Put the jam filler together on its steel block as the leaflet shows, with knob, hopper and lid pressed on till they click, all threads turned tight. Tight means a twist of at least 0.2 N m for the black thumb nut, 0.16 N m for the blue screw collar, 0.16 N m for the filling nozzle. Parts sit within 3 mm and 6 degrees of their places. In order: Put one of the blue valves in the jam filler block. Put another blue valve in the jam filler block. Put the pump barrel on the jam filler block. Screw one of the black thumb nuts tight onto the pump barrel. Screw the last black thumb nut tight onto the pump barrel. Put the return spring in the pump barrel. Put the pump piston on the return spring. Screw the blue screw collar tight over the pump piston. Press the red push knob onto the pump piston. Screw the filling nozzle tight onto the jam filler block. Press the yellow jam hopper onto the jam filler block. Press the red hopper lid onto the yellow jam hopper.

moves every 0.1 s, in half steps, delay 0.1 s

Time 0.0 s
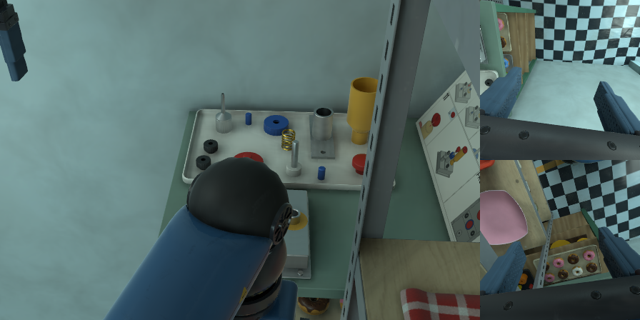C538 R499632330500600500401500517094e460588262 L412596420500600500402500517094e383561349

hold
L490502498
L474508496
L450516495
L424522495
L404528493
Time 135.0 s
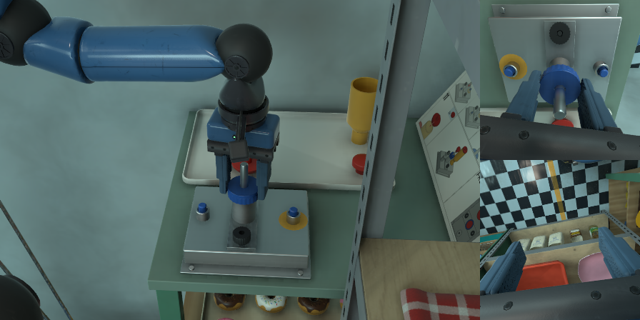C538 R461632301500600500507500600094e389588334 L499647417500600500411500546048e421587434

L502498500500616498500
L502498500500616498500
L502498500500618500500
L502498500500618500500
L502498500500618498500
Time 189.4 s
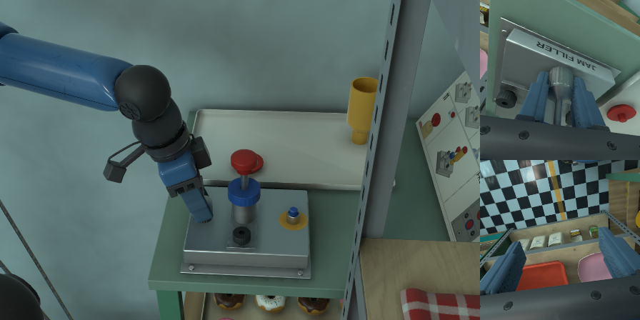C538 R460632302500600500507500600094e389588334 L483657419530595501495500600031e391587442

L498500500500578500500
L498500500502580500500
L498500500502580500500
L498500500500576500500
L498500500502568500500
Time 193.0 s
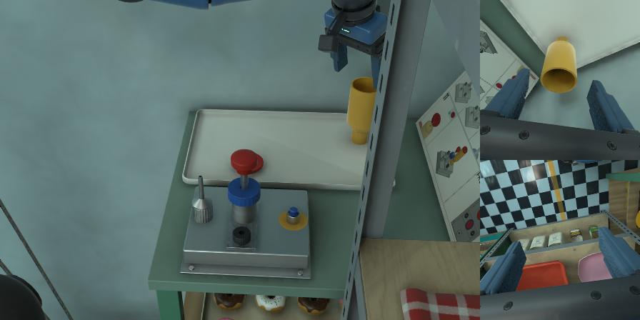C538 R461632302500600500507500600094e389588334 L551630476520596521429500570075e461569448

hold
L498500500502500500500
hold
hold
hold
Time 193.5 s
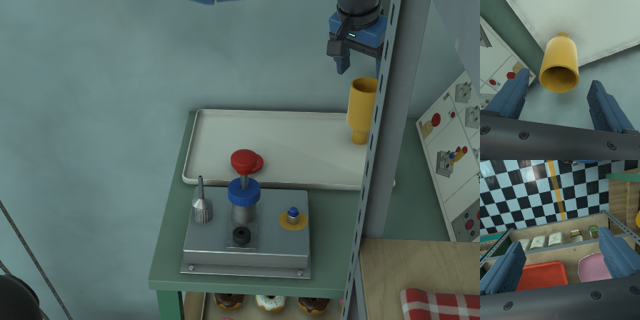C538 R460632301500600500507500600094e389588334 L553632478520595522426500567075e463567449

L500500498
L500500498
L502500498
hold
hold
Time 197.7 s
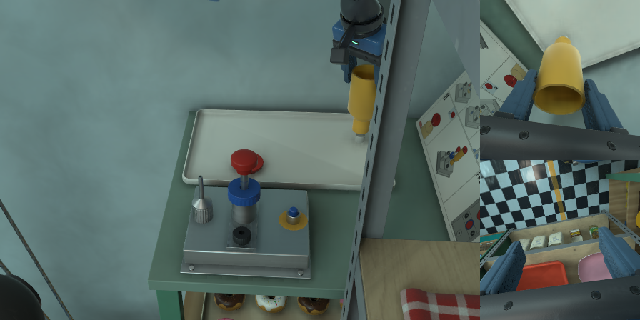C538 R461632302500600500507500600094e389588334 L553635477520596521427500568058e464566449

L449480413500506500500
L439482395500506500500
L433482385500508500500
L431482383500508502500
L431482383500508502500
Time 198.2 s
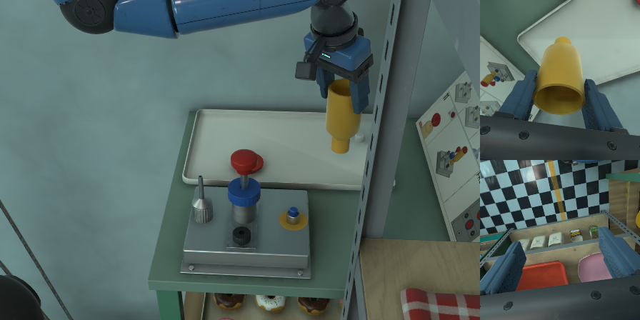C538 R461632301500600500507500600094e389588334 L539630452522595520431501573058e448578440

L433482383500508500500
L433482383500508500500
L441484397500506502500
L449490415500506502500
L467508442
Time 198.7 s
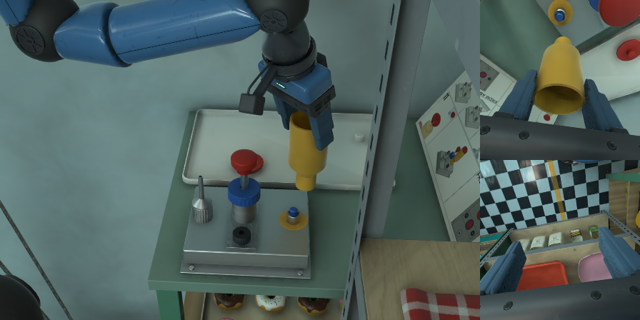C538 R460632301500600500507500600094e389588334 L520624420523595519437500577058e431585430

L484522470
L494518490
hold
hold
hold
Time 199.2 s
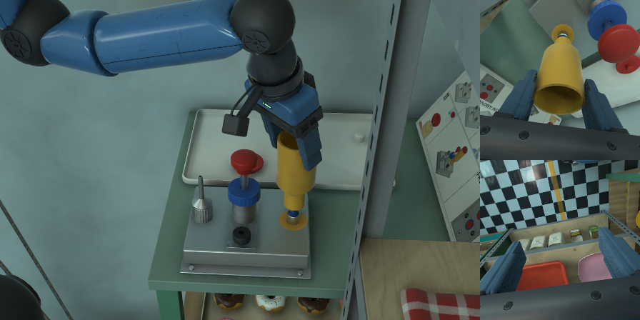C538 R461632302500600500507500600094e389588334 L518628417523596519437500578058e430585430

L500500498
L500504498
L498508498
L498510498
L500510500
L500510500
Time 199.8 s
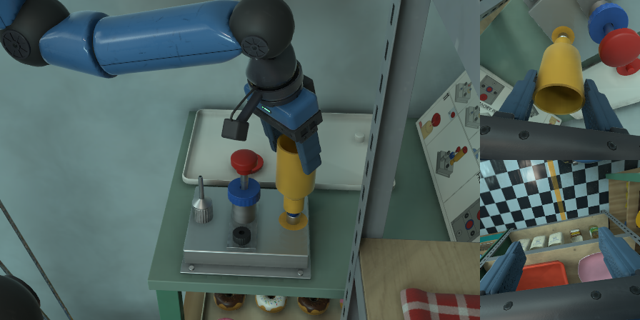C538 R461632301500600500507500600094e389588334 L518629416523596519437500578058e430585430

L500510500
L500510500
L500510500
L498510500
L500510500
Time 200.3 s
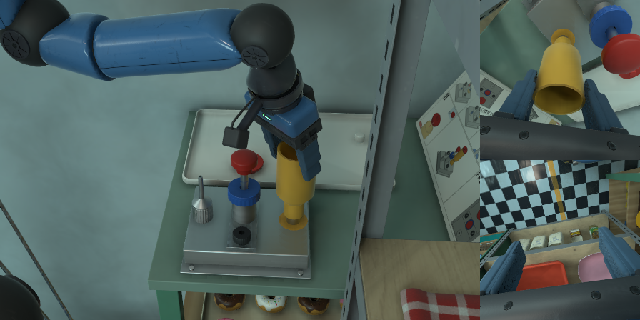C538 R461632301500600500507500600094e389588334 L518633416523596519437500578058e429585430

L500510500
L500510500
L498510500
L500508500
L500504500
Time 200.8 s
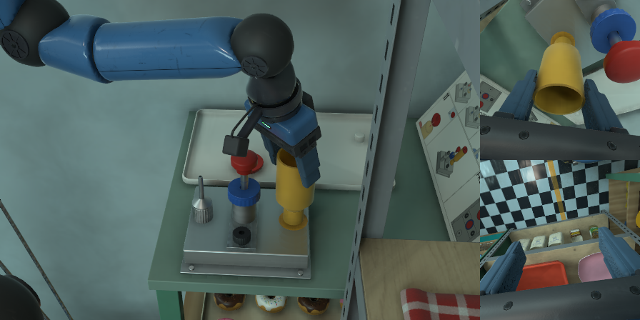C538 R461632301500600500507500600094e389588334 L518636416523596519437500578058e429585430

hold
hold
L500508500
L500516500
L500522500
L500526500
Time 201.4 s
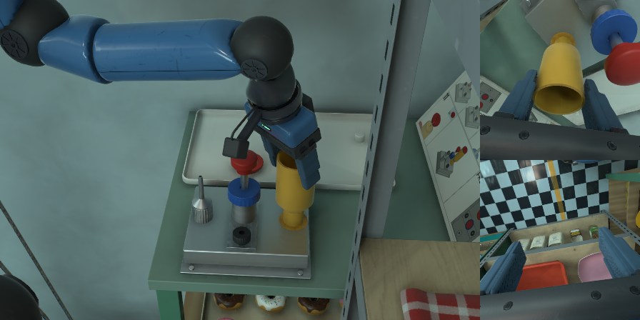C538 R460632301500600500507500600094e389588334 L518636416523595519437500578058e429585430

L500526502498502500500
L500524502
L500518500
L498508500
L500502500
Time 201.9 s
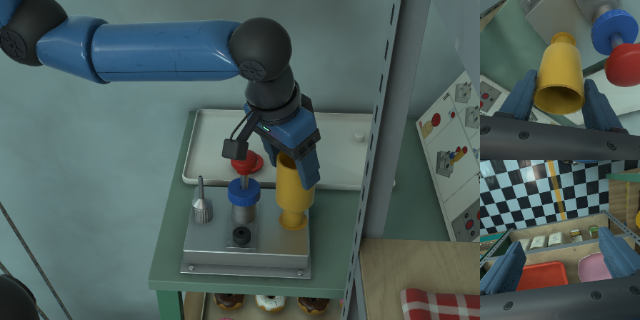C538 R460632302500600500507500600094e389588334 L518636416524595519437500578058e429585430

L500498500
L500496500
hold
hold
L500498498
L500500498498500502513
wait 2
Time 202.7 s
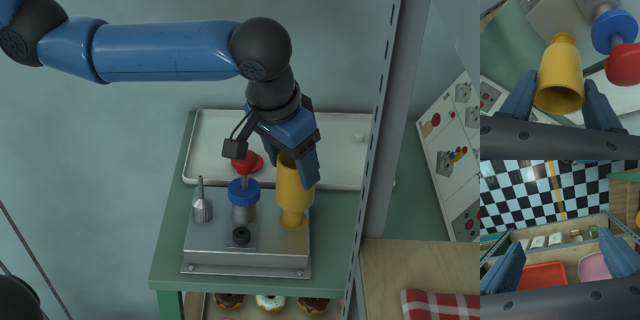C538 R460632302500600500507500600094e389588334 L518636416524595519437500578058e429585430

hold
L498498500
L496482500
L494462498
L490434492
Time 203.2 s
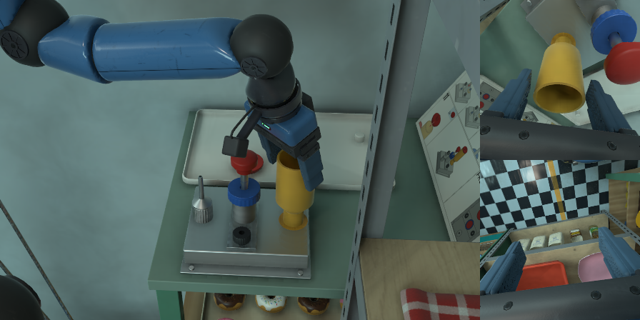C538 R461632301500600500507500600094e389588334 L518633416523596518437500578071e429585430

L486416492500500500461
L484422502500500502500
L482442516498500504500
L480482536496500506500
L479522556494500510500
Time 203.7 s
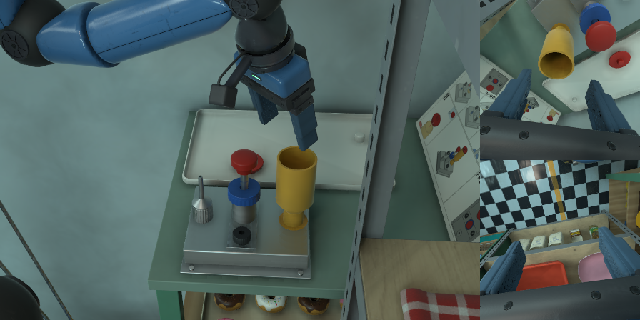C538 R460632301500600500507500600094e389588334 L514615417522596517437501578065e428585431

L477556574492500512500
L475576582490500512500
L473584586490500512500
L475584586490500512500
L475584586492500512500
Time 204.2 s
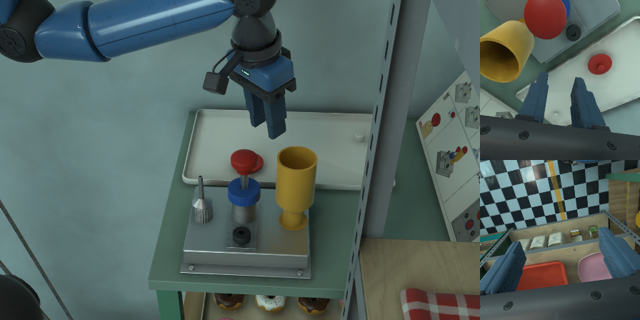C538 R460632302500600500507500600094e389588334 L507633439510599508437500578032e422587437

L475582586492500510500
L475578578492500510500
L479570566492500510500
L488554542
L494538518
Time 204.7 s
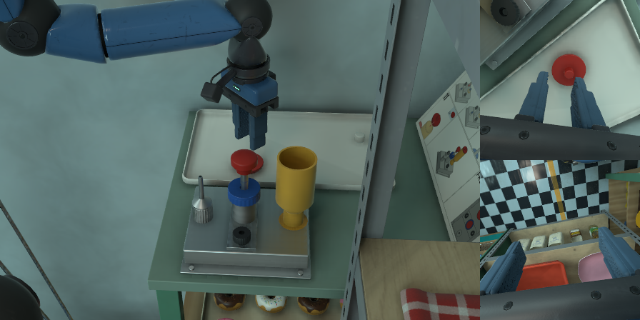C538 R460632302500600500507500600094e389588334 L501655459500600499437501578032e423587442

L498520504
hold
L500498500
hold
L500502500
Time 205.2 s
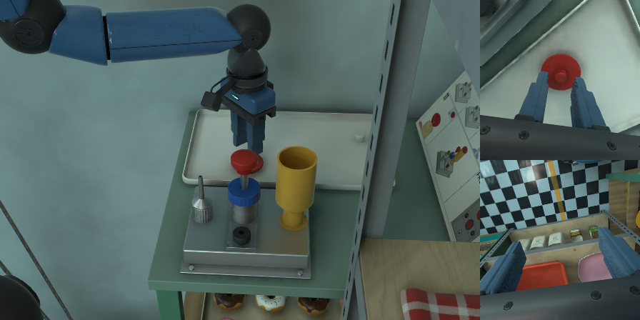C538 R460632301500600500507500600094e389588334 L500658460501600500437500578032e424587442

L500514500
L500526502500498502500
L500530502
L500528500500500500500
hold
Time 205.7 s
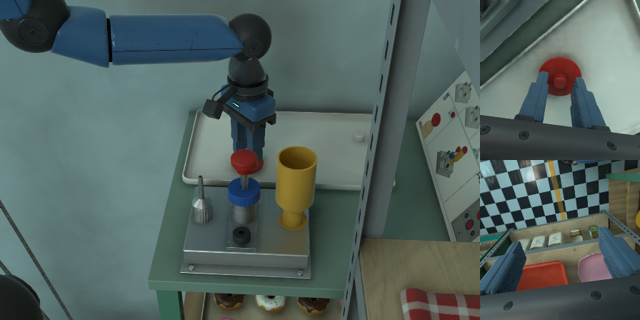C538 R461632301500600500507500600094e389588334 L501664461500600500437500577032e425586442

L500504500
hold
L498500500500500500468
hold
hold
hold
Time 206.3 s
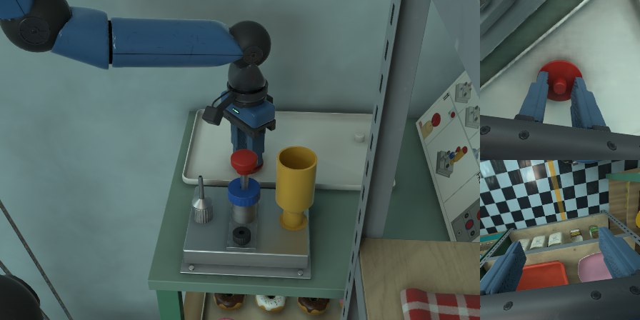C538 R460632301500600500507500600094e389588334 L500665461500600500437500578030e425586442

hold
L500500500
hold
hold
L500482500
L500458500
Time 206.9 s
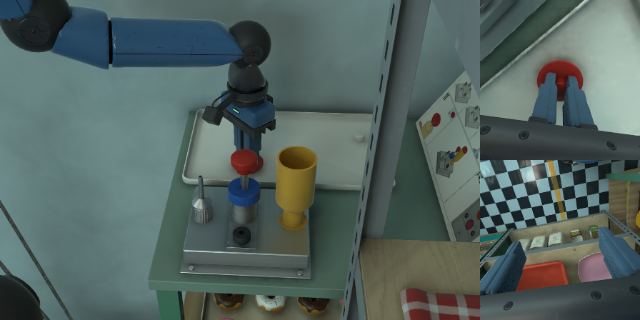C538 R461632301500600500507500600094e389588334 L500664461500600500437500578014e425586442

L500430500
L502406498
L506392486
L512388470
L523402444
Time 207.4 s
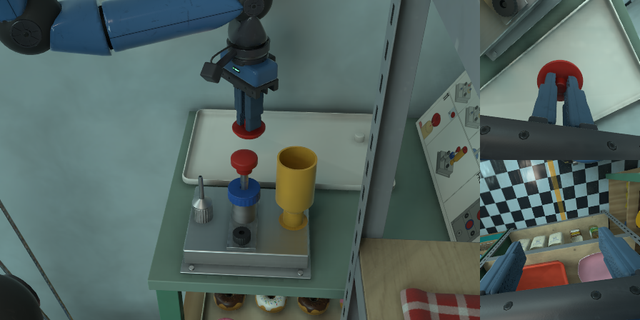C538 R460632302500600500507500600094e389588334 L501642458500600500437500578014e423587441

L535424418
L543442400
L545452392
L543458392
L541464398
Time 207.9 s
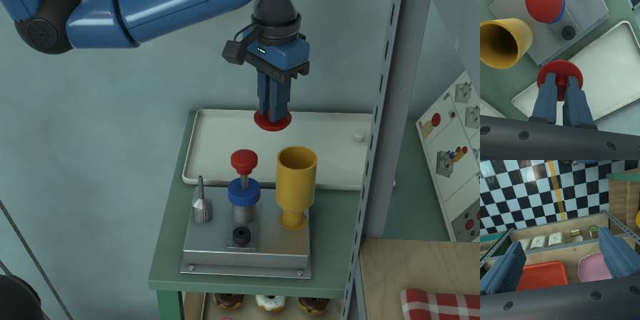C538 R461632301500600500507500600094e389588334 L513623431500600501437499578014e435584436

L533478416
L525498438
L516518464
L508528484
L502520498
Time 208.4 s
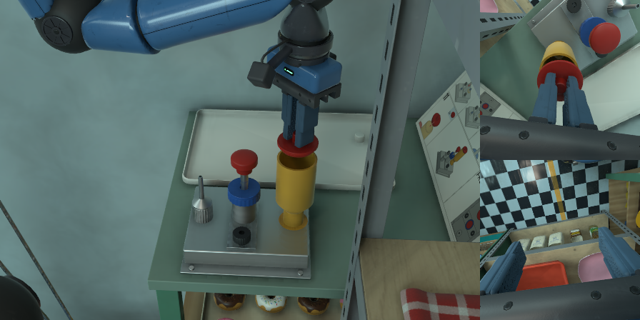C538 R461632301500600500507500600094e389588334 L519623416500600500437500578014e442581431

L498508500
hold
hold
hold
L500504500
L500508500
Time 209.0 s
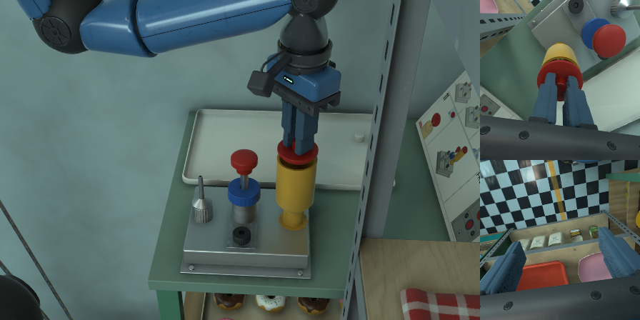C538 R460632301500600500507500600094e389588334 L519625416500600500437500578014e442581431

L498510502
L498510500
L500510500
L500510500
hold
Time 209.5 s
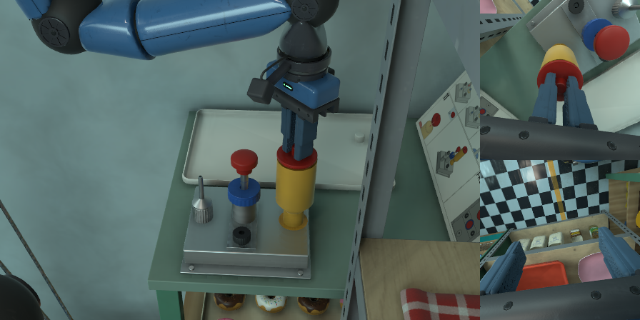C538 R460632301500600500507500600094e389588334 L519628416500600500437500578014e441581431

hold
L500506500
L500510500
L500514500
L500518500
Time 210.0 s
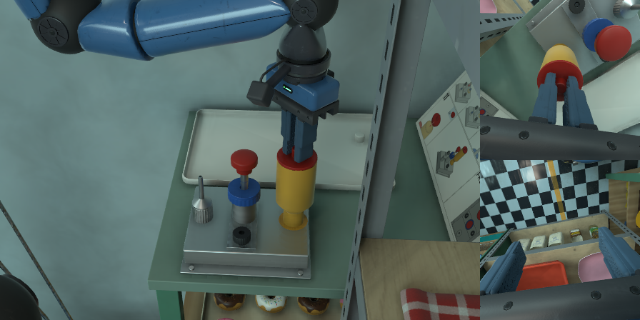C538 R460632301500600500507500600094e389588334 L519628416500600500437500578014e441581431

hold
hold
L500510500
L500506500
L500500500
L500496500
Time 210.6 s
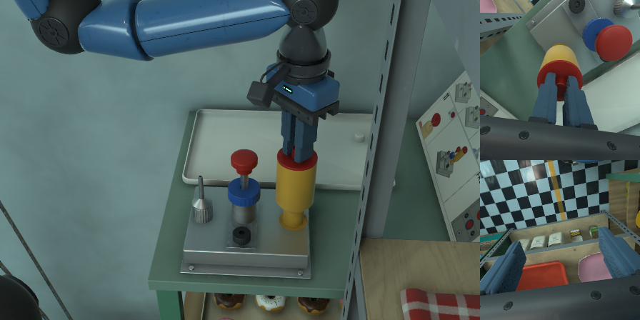C538 R460632301500600500507500600094e389588334 L519628417500600500437500578014e441581431

hold
hold
hold
L500498500500500500514
L500500500
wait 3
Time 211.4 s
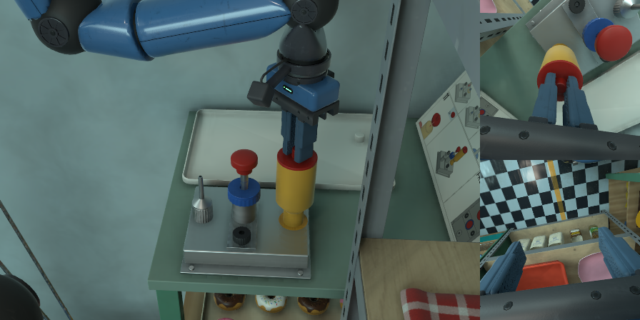C538 R460632301500600500507500600094e389588334 L519628417500600500437500578020e441581431

hold
L498496500
L498480500
L500462502500500500528
L504454516
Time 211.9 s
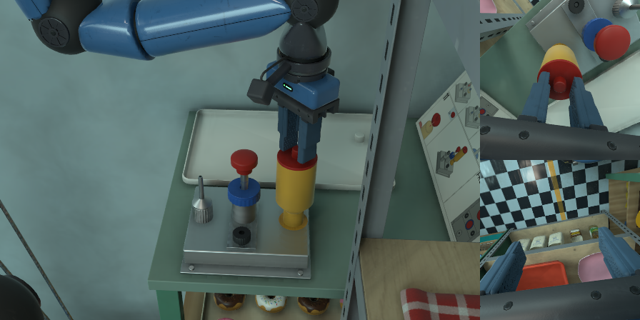C538 R461632301500600500507500600094e389588334 L519625417500600500437500578035e442581431

L506458536
L511474568
L515490594
L519500606
L519500602
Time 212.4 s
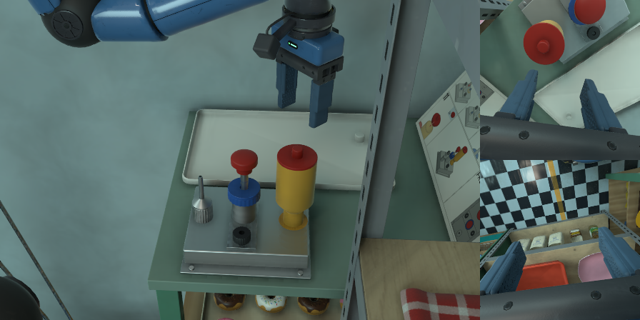C538 R460632301500600500507500600094e389588334 L521618433500600500437500578056e445580437

L513500578
L507500550
L504498522
hold
hold
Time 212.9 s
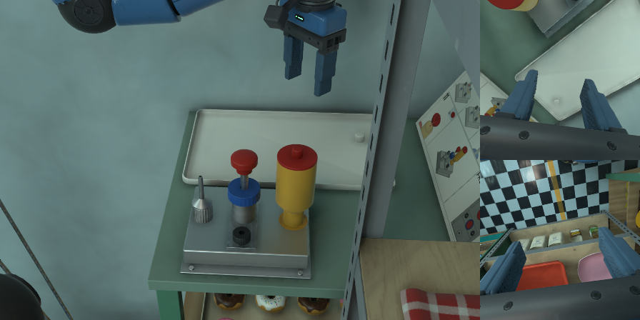C538 R461632302500600500507500600094e389588334 L524618449500600499437500578056e447579441

hold
hold
hold
hold
hold
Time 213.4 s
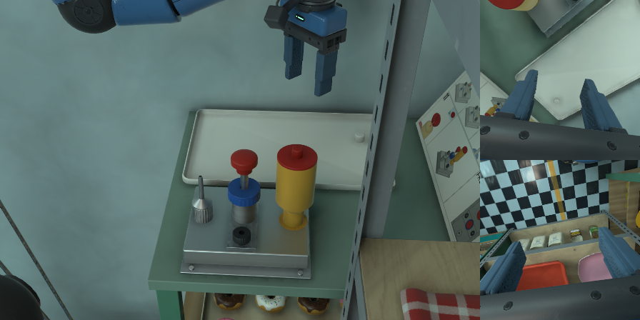C538 R461632302500600500507500600094e389588334 L524618448500600500437500578056e447579441

hold
hold
hold
hold
hold
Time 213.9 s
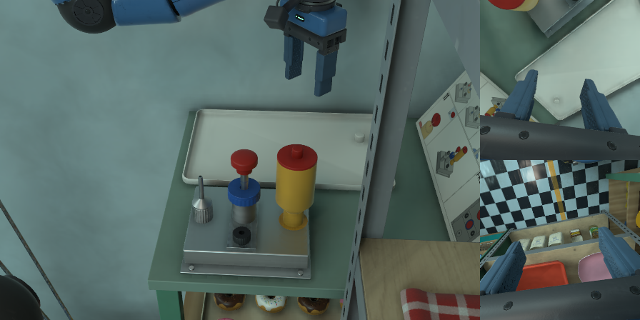C538 R461632301500600500507500600094e389588334 L524618448500600500437500578056e447579441

hold
